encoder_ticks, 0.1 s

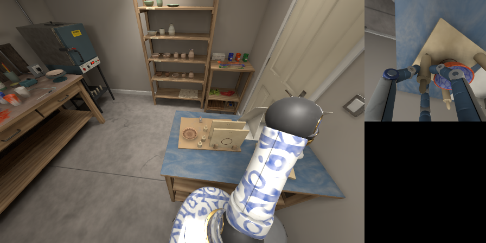R joints 11 31 -38 107 14 41 -39, 388 -341 102, -2 -21 -98, 97 -25 3, 22, tips 0 -20 146, 16 9 146, -17 9 146. Torso joints 553. Base. Camera 20 161 720, 70 9 -71, 12 -99 0
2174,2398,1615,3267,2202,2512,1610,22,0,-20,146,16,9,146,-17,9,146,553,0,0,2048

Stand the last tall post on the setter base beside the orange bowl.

2173,2402,1616,3265,2202,2512,1611,7,0,-5,139,-2,-3,134,0,-2,136,553,0,0,2048
